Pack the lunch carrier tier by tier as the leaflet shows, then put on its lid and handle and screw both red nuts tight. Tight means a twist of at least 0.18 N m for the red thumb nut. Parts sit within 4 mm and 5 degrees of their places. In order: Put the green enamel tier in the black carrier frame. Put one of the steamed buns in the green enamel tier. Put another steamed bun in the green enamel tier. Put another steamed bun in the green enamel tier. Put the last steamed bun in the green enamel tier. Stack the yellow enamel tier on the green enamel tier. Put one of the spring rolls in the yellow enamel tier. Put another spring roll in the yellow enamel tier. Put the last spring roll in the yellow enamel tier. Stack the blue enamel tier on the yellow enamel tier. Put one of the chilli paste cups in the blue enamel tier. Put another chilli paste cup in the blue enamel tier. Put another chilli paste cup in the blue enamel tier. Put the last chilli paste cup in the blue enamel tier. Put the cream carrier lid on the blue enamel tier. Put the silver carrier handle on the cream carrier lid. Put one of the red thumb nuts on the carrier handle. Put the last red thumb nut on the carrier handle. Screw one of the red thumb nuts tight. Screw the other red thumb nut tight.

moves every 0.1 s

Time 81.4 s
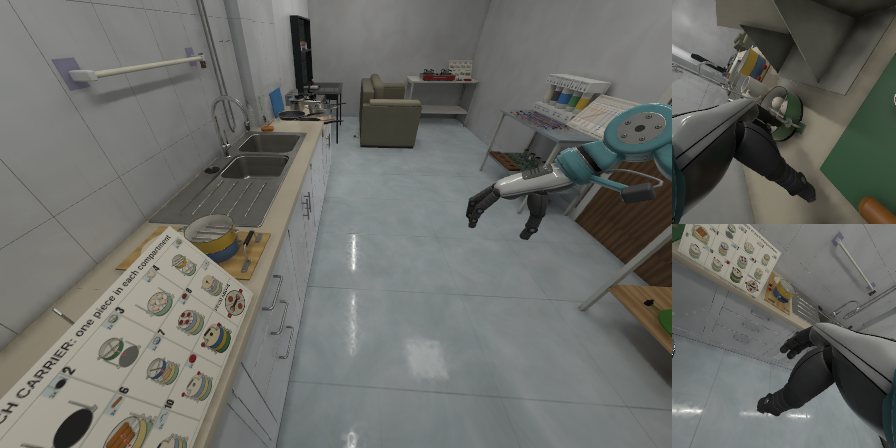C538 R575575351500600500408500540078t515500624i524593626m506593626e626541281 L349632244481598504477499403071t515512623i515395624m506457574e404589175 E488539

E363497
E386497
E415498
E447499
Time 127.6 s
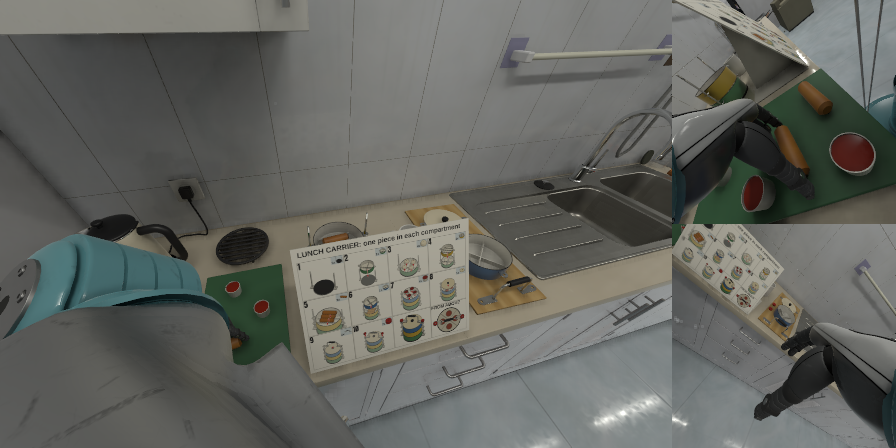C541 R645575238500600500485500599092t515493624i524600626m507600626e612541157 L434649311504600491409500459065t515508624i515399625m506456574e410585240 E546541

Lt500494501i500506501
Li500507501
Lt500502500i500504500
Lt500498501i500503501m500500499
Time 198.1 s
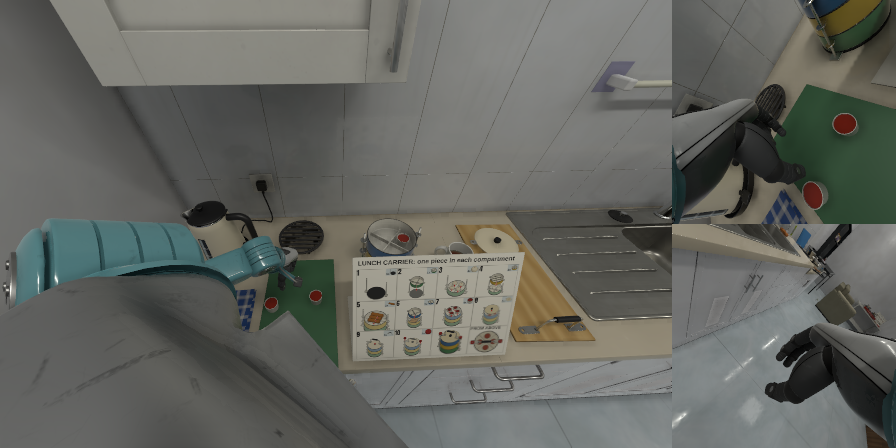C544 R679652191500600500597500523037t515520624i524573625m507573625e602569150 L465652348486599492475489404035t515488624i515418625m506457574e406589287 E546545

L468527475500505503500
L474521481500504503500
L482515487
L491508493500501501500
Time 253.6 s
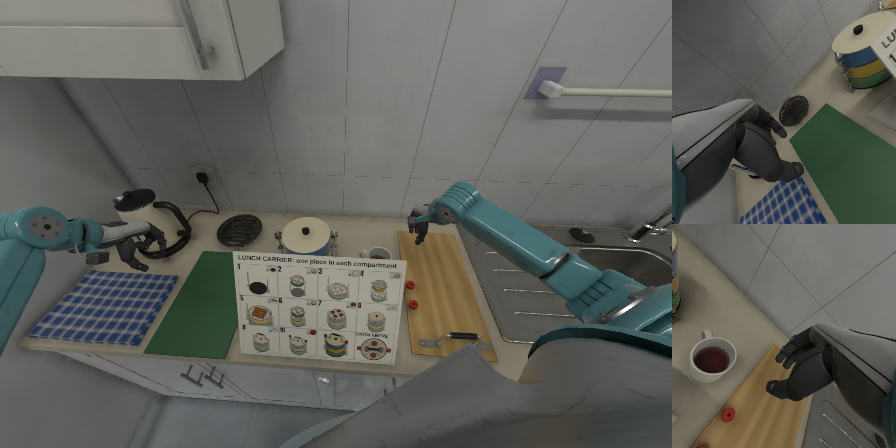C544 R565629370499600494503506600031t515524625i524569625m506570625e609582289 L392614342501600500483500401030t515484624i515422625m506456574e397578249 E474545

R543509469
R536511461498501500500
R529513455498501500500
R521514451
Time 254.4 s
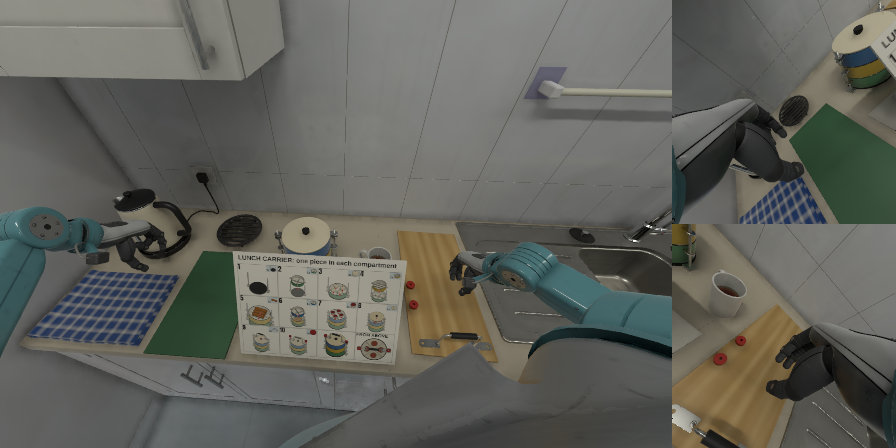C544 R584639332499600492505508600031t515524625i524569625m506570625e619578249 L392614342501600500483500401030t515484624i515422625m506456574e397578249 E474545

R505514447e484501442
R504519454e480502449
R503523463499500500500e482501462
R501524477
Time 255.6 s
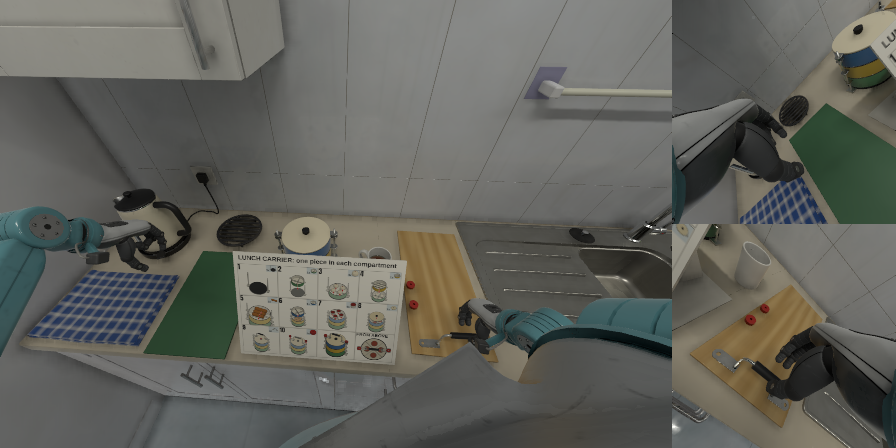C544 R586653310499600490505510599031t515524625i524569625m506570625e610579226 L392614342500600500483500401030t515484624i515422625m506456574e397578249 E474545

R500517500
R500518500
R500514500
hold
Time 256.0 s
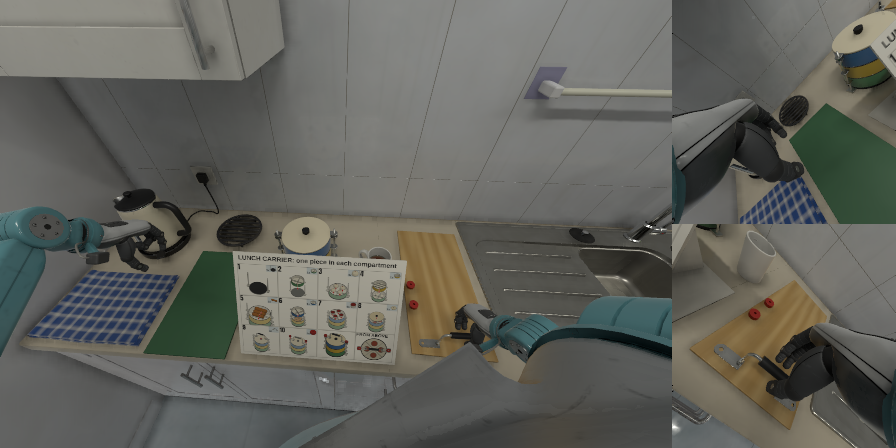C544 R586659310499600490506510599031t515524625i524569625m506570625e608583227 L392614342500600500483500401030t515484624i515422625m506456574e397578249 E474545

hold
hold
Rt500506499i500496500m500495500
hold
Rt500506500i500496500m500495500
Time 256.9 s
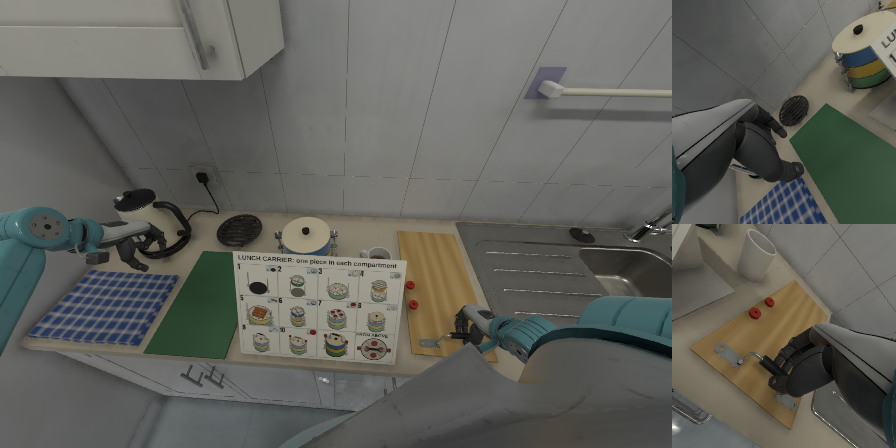C544 R586660310499600490506510599015t516532625i524562625m506561626e608583227 L392614342500600500483500401030t515484624i515422625m506456574e397578249 E474545

Rt499500500i500496500m500499500
Rt500501499i500499500m500498499
Rt500506498i500499499m500497498
Rt501509497i500499499m500496498
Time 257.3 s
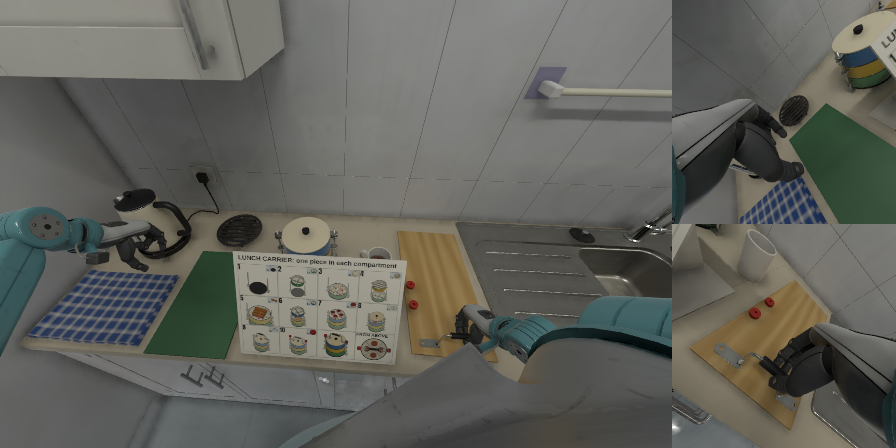C544 R586660310499600490506510599013t515532624i524560625m506560626e608583227 L392614342500600500483500401030t515484624i515422625m506456574e397578249 E474545

Rt500508498m500497499
Ri499498500
Rt500506499m500496499
hold
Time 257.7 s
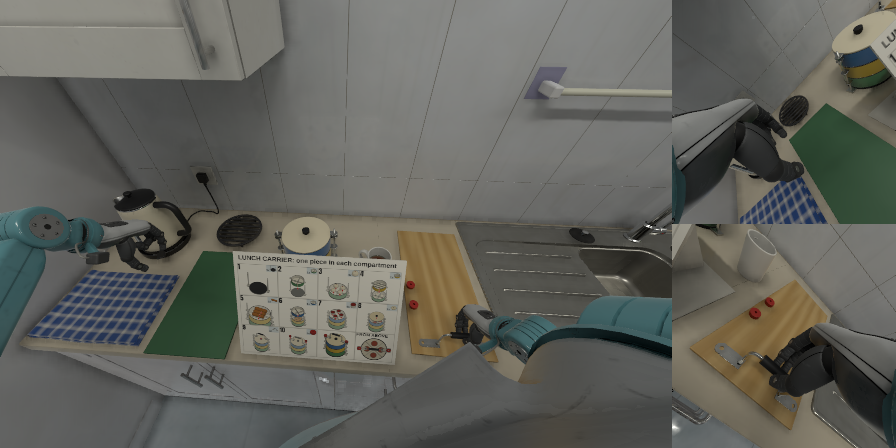C544 R586660310499600490506510599012t515533624i523561626m506560626e608583227 L392614342500600500483500401030t515484624i515422625m506456574e397578249 E474545

hold
hold
R500489500
R500476503t500505498i500498499m500497498
R500467515t500505499m500497499
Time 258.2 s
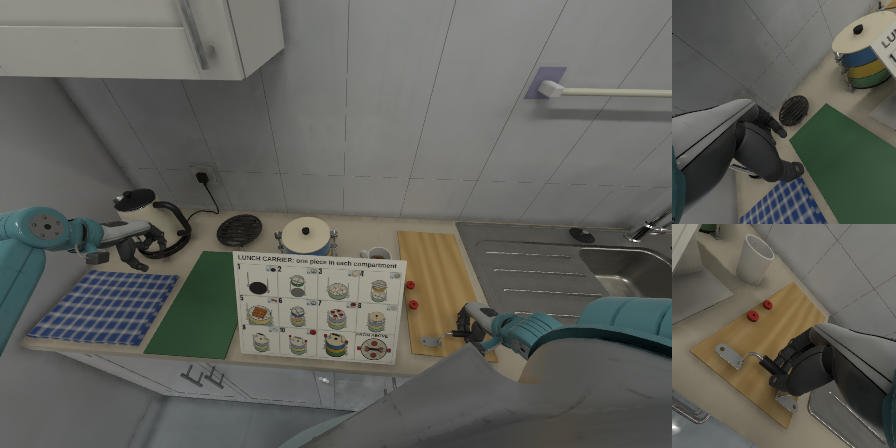C544 R586655311499600490506510599012t515533625i523561626m506560626e609581226 L392614342500600500483500401030t515484624i515422625m506456574e397578249 E474545

R500464529t500504499
R500467542500499500500i500499500m500498499
R500472548e518499550
R501475551500499500500
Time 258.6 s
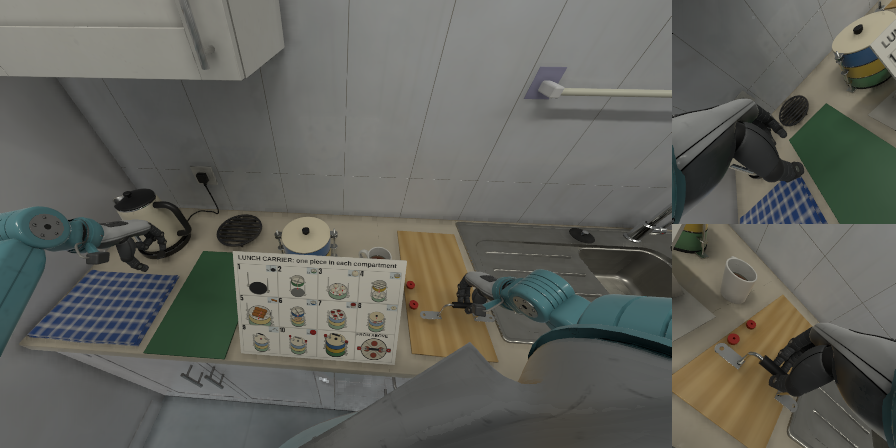C544 R586642326499600490505510599013t515533625i524561626m507560626e616580241 L392614342500600500483500401030t515484624i515422625m506456574e397578249 E474545

R500475551500499500500t500504499
R500474551
R498474550500499500500
R494475550
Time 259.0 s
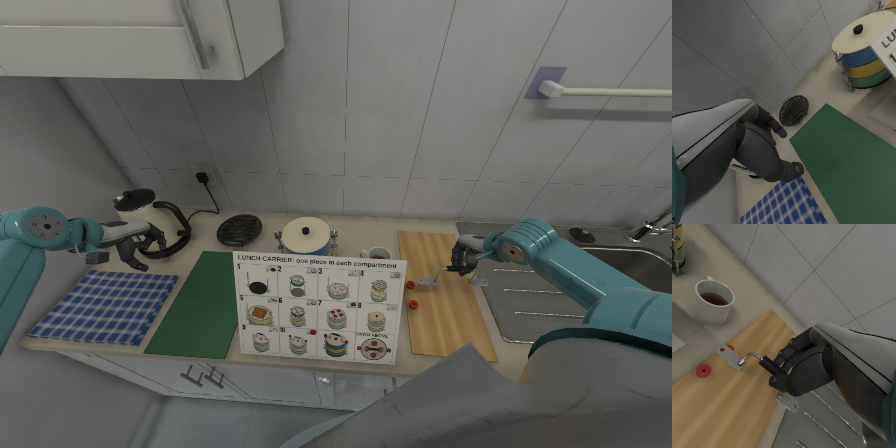C544 R586631347499599490503510599013t515533625i524561626m507560626e620578263 L392614342500600500483500401030t515484624i515422625m506456574e397578249 E474545

R489475549501499500500
R480474545501498500500
R472474540
R464476534t501503499
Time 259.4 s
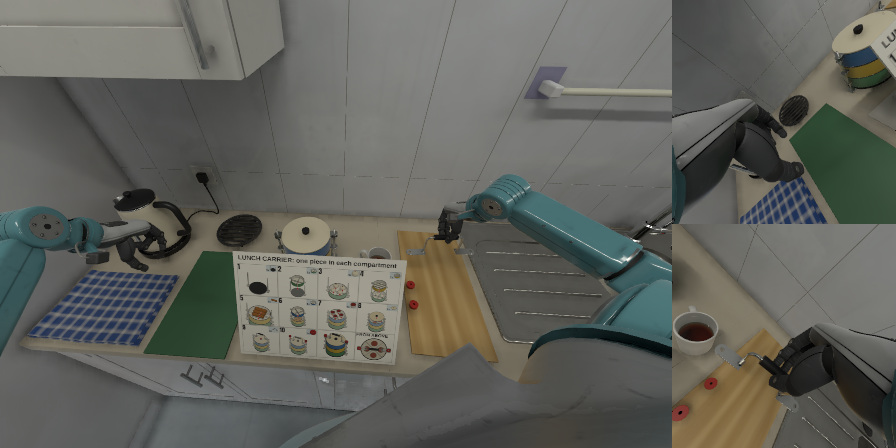C544 R579621366500599490501510599013t515533625i524561626m507560626e618571285 L392614342500600500483500401030t515484624i515422625m506456574e397578249 E474545

R458479528501499501500
R452481520501498501500
R447483514
R444484510501498500500
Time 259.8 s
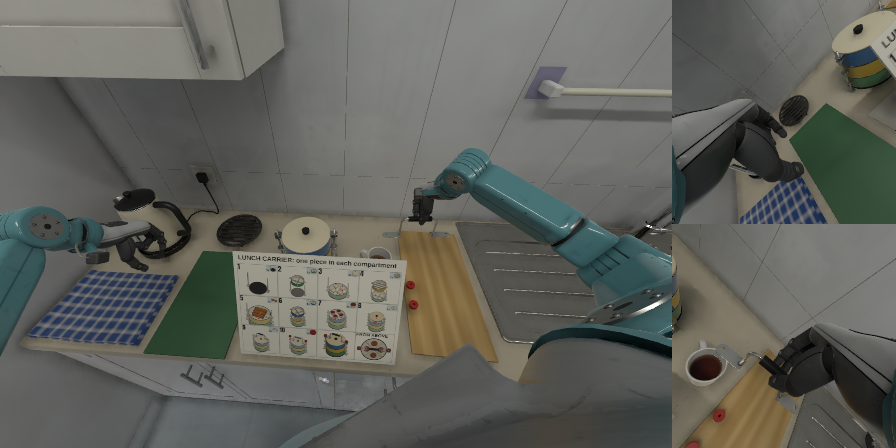C544 R560614375500599490500510599013t516532624i524561626m507560625e608574300 L392614342500600500483500401030t515484624i515422625m506456574e396578249 E474545

R444486508501498500500
R444487506501498501500
R445488506
R445489505500499501500
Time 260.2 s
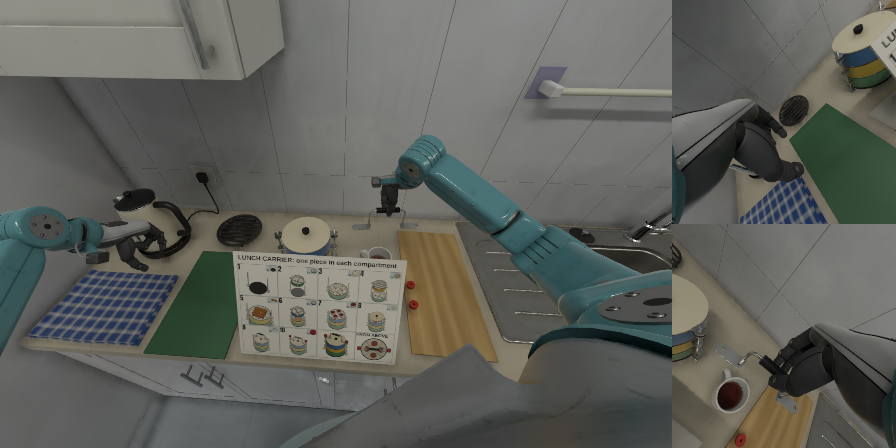C544 R537608378500600491498509600013t516532624i524561626m507560625e590580312 L392614342500600500483500401030t515484624i515422625m506456574e397578249 E474545

R444492505
R443495504501499500500
R443497503501499500500
R444499502
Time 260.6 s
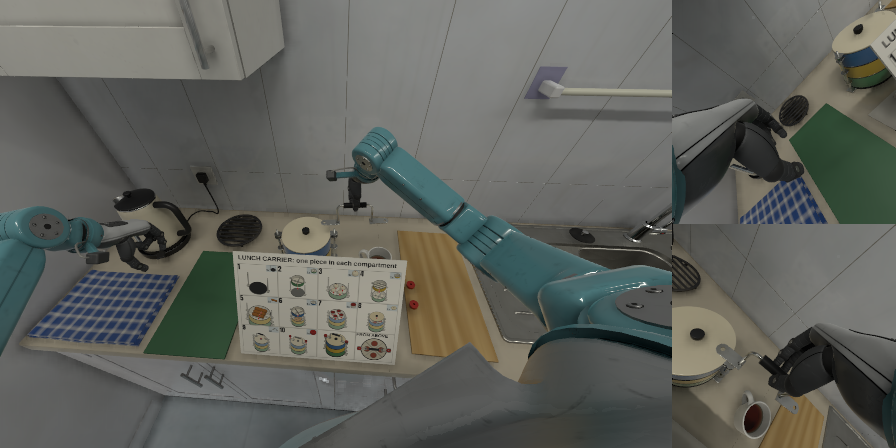C544 R514606380500600491497509600013t516532624i524561626m507560625e570581320 L392614342500600500483500401030t515484624i515422625m506456574e397578249 E474545

R444500502
R444500502
R445501502
R452505502
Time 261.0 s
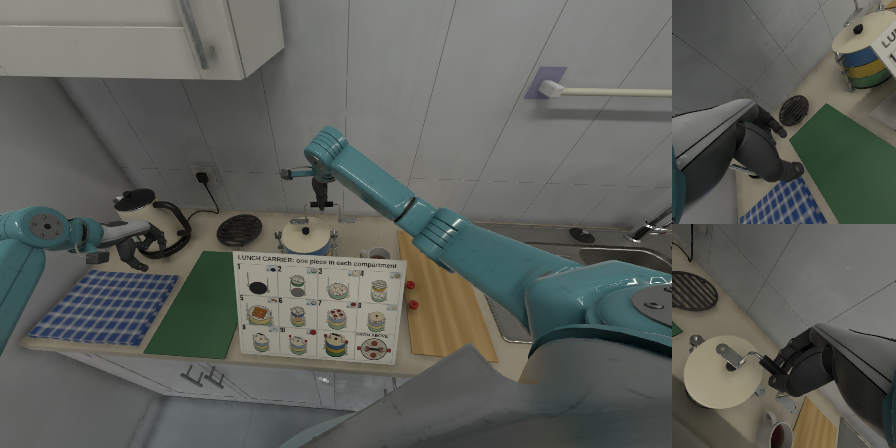C544 R491606381500600491496509599013t516532624i524561626m507560625e550579323 L392614342500600500483500401030t515484624i515422625m506456574e397578249 E474545

R462510501
R477515501
R490518500
R498513500
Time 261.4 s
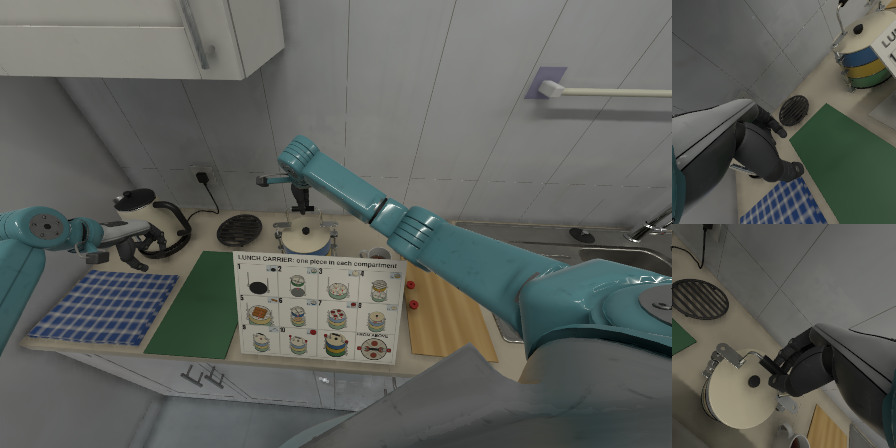C544 R480612382500600491496509600013t516532624i524561626m507560625e540578322 L392614342500600500483500401030t515484624i515422625m506456574e397578249 E474545

hold
hold
Rt499503499
hold
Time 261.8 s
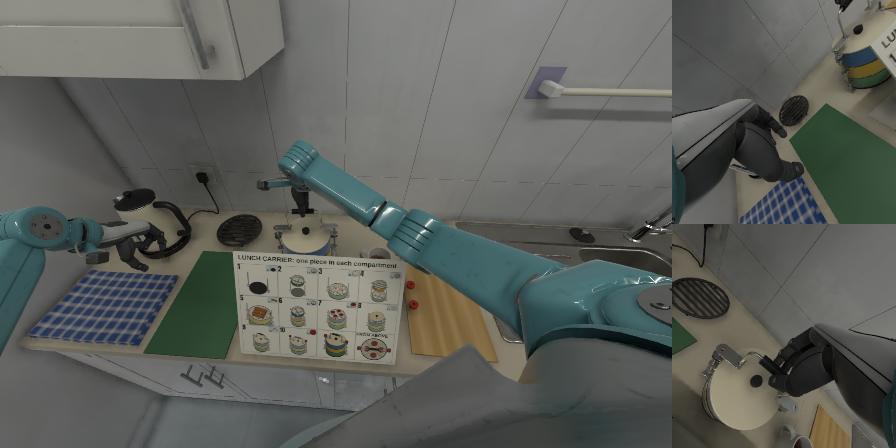C544 R479613382499600491496509600013t516532624i524561626m507560625e540579321 L392614342500600500483500401030t515484624i515422625m506456574e397578249 E474545

R501501500500499501500
R501503499500498502500
R501504499500498502500
hold
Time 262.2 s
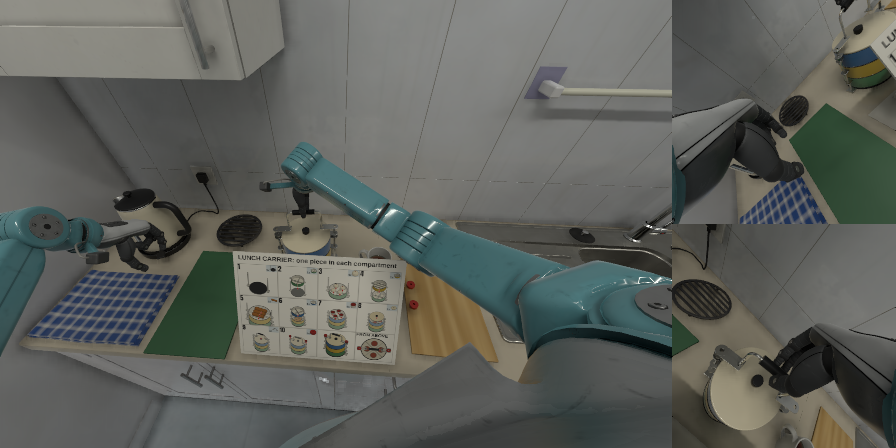C544 R480614382498600491494509599013t516532624i524561626m507560625e542580321 L392614342500600500483500401030t515484624i515422625m506456574e397578249 E474545

hold
hold
R500500500500502501500
R500501500
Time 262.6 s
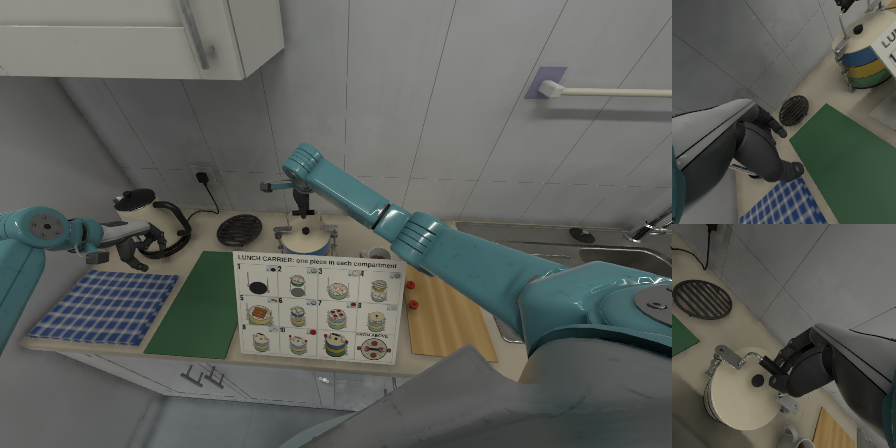C544 R480614382497600491495509599013t516532624i524561626m507560625e542580321 L392614342500600500483500401030t515484624i515422625m506456574e397578249 E474545

R500501500500502501500
R500501500
R500502500
R500502500
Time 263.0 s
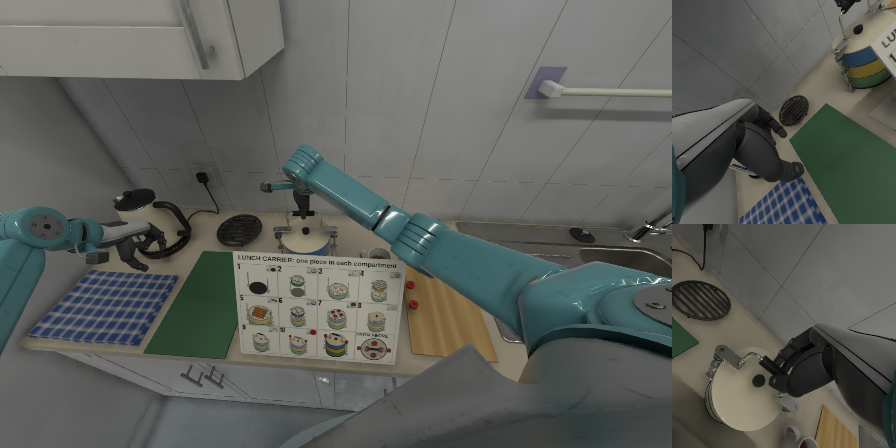C544 R480615382496600491497509600013t516532624i524561626m507560625e542581320 L392614342500600500483500401030t515484624i515422625m506456574e397578249 E474545

R500503500
R500503500
hold
hold
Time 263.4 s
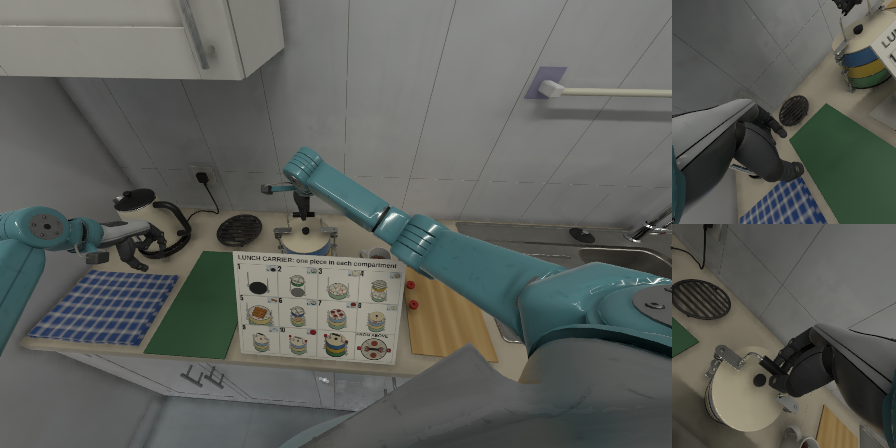C544 R480616382496600491497509600013t516532624i524561626m507560625e542581320 L392614342500600500483500401030t515484624i515422625m506456574e397578249 E474545

hold
R500503499
R500507500
R500509500
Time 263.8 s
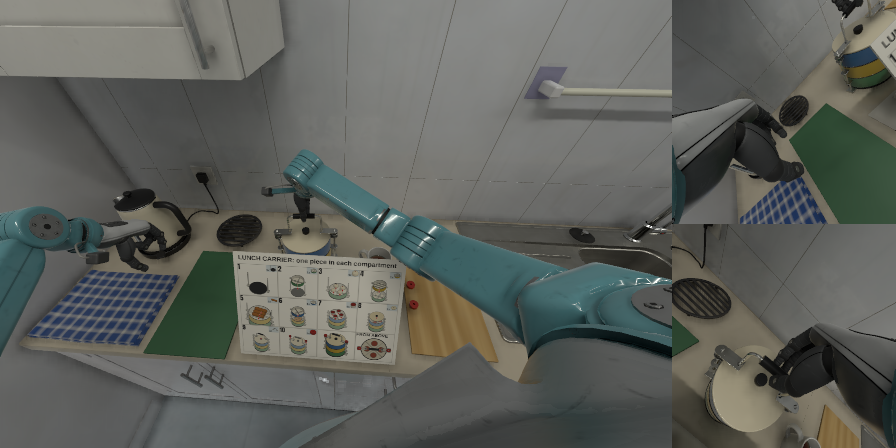C544 R480618382496600491497509600013t516532624i524561626m507560625e542582320 L392614342500600500483500401030t515484624i515422625m506456574e397578249 E474545

R500508500m500499500
R500505500t500501500i500499500
Rt500499500i500501500m500501500
Rt500498500i500502500m500501500
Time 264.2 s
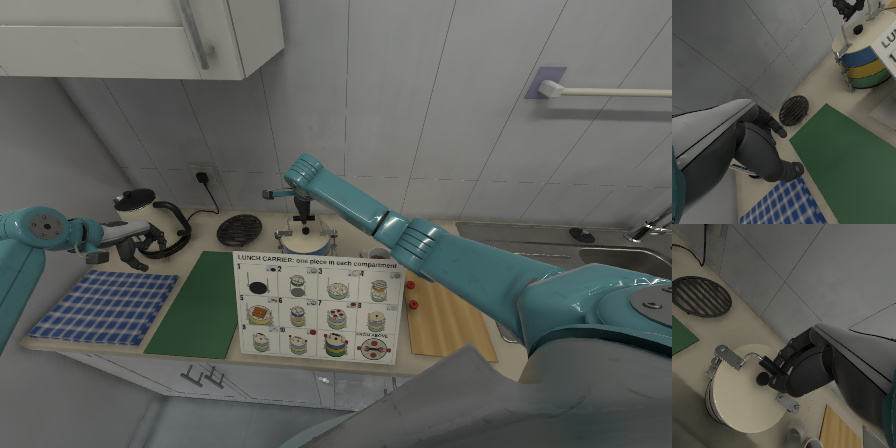C544 R480620382496600491496509600015t516531624i524561626m507561626e542582319 L392614342500600500483500401030t515484624i515422625m506456574e397578249 E474545

Rt500498500i500503500m500502500
Rt500497500i500503500m500503500
R500500500t500495500i500506500m500507500
Rt500495500i500506500m500507500
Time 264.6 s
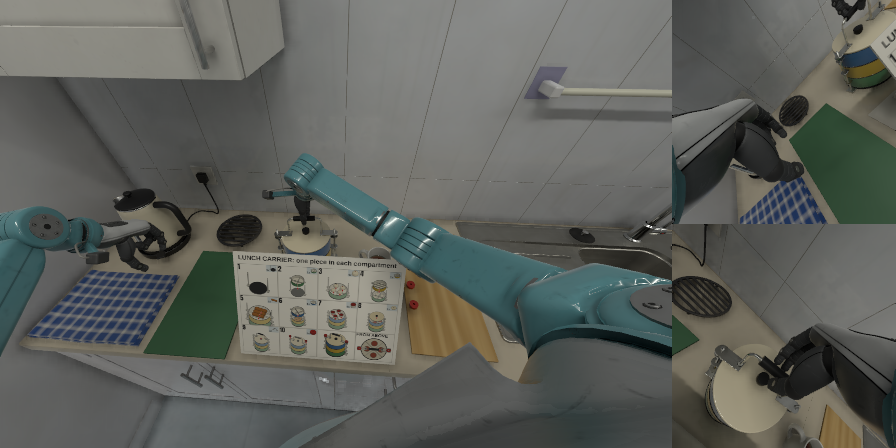C544 R480620382496600491496509600024t515527624i524567626m507566626e542582319 L392614342500600500483500401030t515484624i515422625m506456574e397578249 E474545

Rt500496500
hold
hold
hold
R500498500
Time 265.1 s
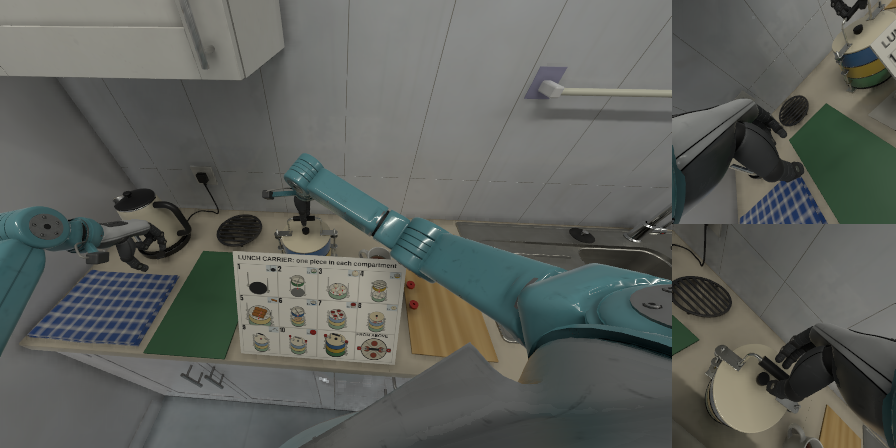C544 R480620382496600491496509600030t515524624i524570626m507569626e542582319 L392614342500600500483500401030t515484624i515422625m506456574e397578249 E474545

R500488500e502494504
R504477499500499500500t500498500i500502500m500502500e506491507
R520476497501497499500t500494500i500506500m500506500
R538482495501495499500
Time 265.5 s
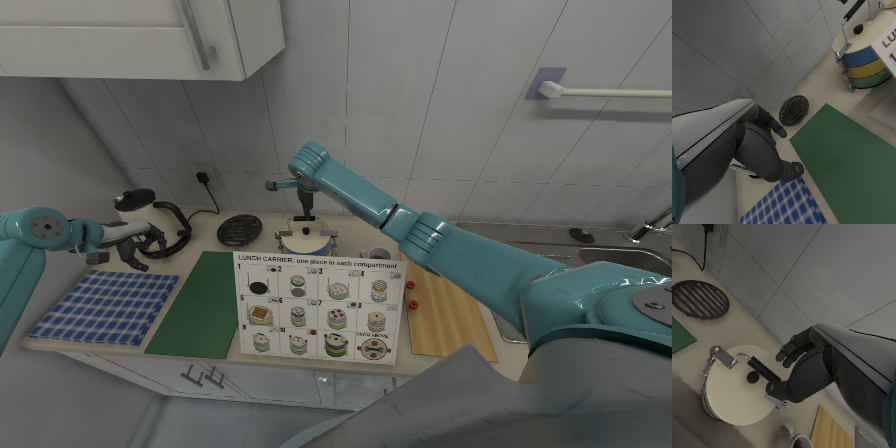C544 R485612381497600492494507600037t515521624i524573626m507573626e546581321 L392614342501600500483500401030t515484624i515422625m506456574e397578249 E474545

R552492493501494500500
R557499492501493500500
R558504492502493499500
R558505492502493499500
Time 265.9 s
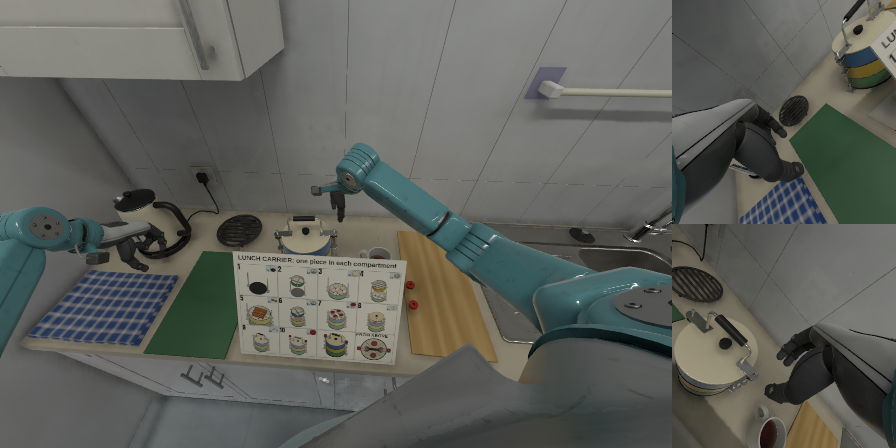C544 R508612378498600495484505599042t515519624i524576626m507575626e568584318 L392614342501600500483500401030t515484624i515422625m506456574e397578249 E474545

R558508490501494499500
R557512489501494499500
R555517487501494499500e558489474
R552521485501494500500
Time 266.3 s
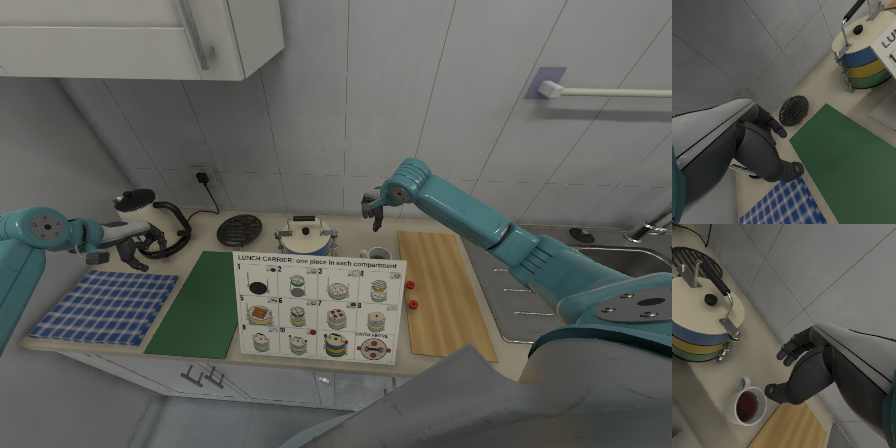C544 R531617373499600497475503597042t515519624i524576626m507575626e592583308 L392614342501600500483500401030t515484624i515422625m506456574e397578249 E474545

R550525483501495500500
R548529481501495500500
R545531481501495499500
R543533481501496499500
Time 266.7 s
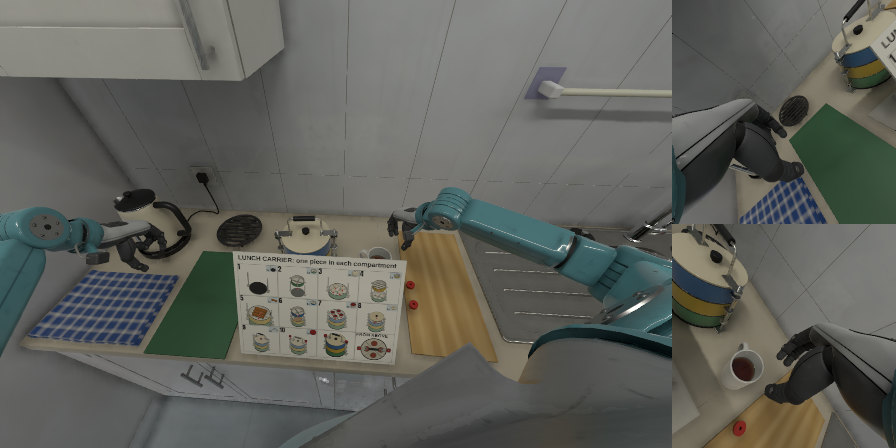C544 R551629365500600499468501595042t515519624i524576626m507575626e612574295 L392614342501600500483500401030t515484624i515422625m506456574e397578249 E474545

R538537483501497500500
R532541485500497500500
R523544488500498500500
R516546490
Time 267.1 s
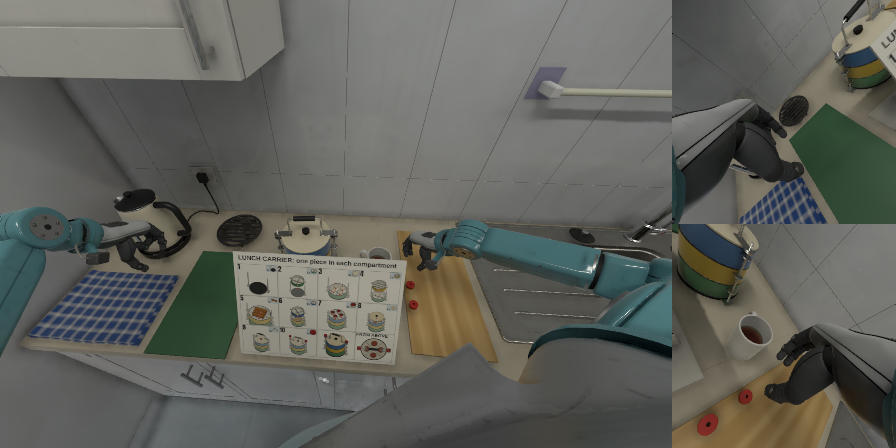C544 R563646359500600500465500594042t515519624i524576626m507575626e618570288 L392614342500600500483500401030t515484624i515422625m506456574e397578249 E474545

R509547492500499500500
R505545494
R502538496
R501528497
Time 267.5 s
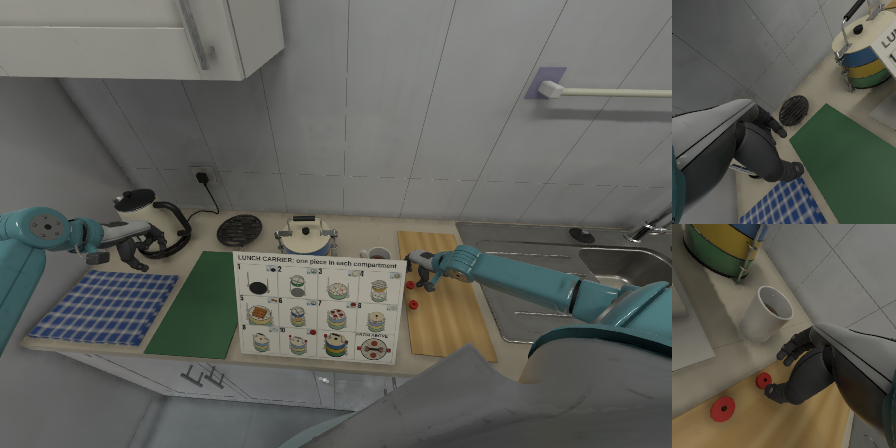C544 R565663357499600500464500593042t515519624i524576626m507575626e614580284 L392614342500600500483500401030t515484624i515422625m506456574e397578249 E474545

R501515498
hold
hold
hold
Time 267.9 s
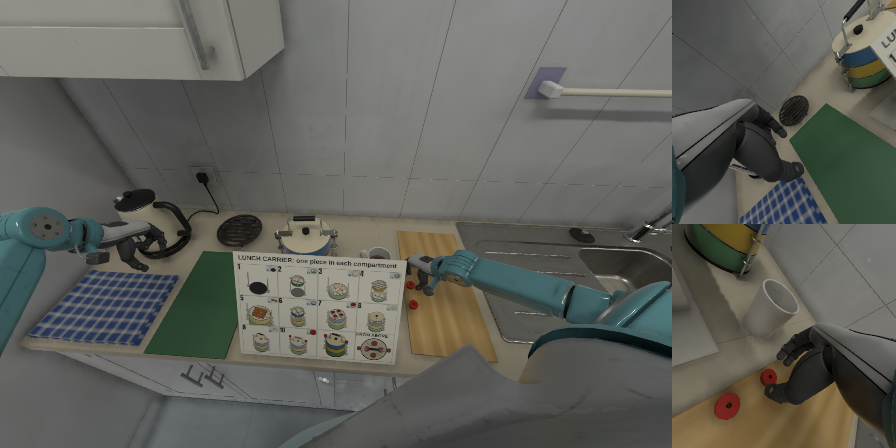C544 R565666356500600500464500593042t515519624i524576626m507575626e612582283 L392614342500600500483500401030t515484624i515422625m506456574e397578249 E474545

R500508501
R500515501
R500518500
R500516500
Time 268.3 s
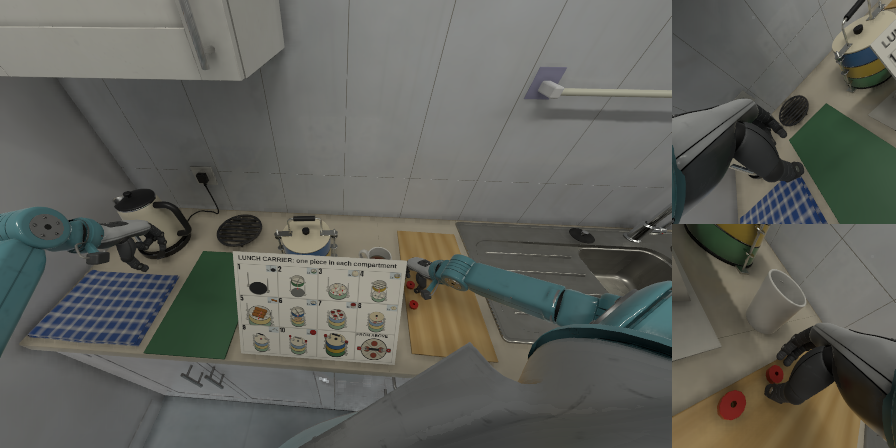C544 R565672356500600500464500593042t515519624i524576626m507575626e610585283 L392614342500600500483500401030t515484624i515422625m506456574e397578249 E474545

R500509500
R500503500
hold
Rt500504500i500496500m500496500
Rt500506500i500494500m500494500
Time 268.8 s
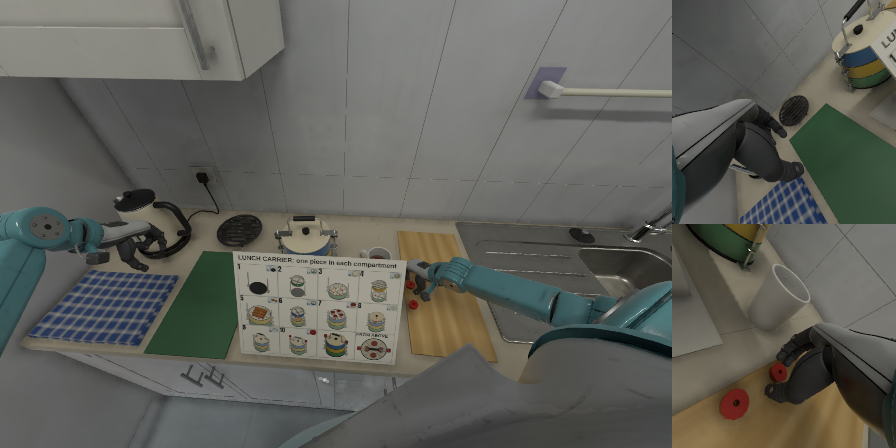C544 R565673356500600500464500593038t515520624i524574626m507573626e609587283 L392614342500600500483500401030t515484624i515422625m506456574e397578249 E474545

Rt500506500i500494500m500494500
Rt500505500i500494500m500494500
Rt500504500i500494500m500494500
Rt500504500i500494500m500494500
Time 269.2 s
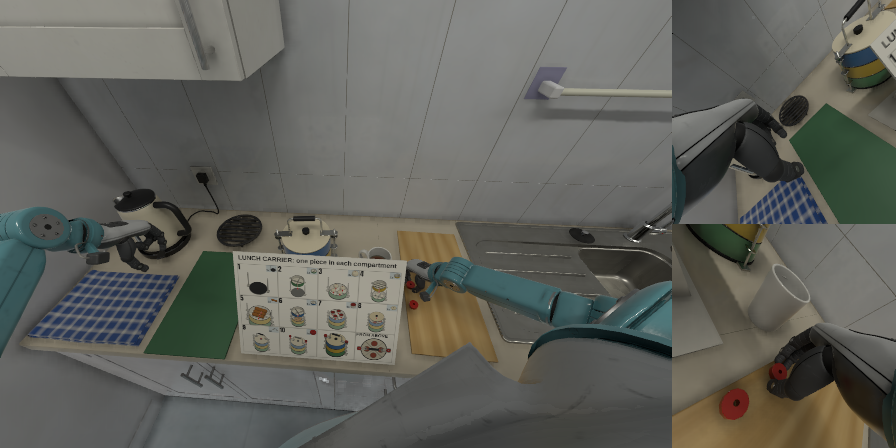C544 R565673356500600500464500593024t515526625i524566626m507566626e609587283 L392614342500600500483500401030t515484624i515422625m506456574e397578249 E474545

Rt500504500i500494500m500494500
Rt499500500i500493500m500498500
Rt500504499i500498499m500497498
Rt500507498i499498499
